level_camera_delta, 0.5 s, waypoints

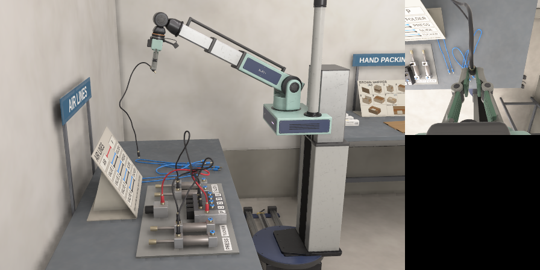R -242 259 2083, -18 98 -1, -7 0 100, 12. Base. Camera 1591, 0 28 96, 100 1 0

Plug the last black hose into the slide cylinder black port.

R498452498500501501489 B500500500
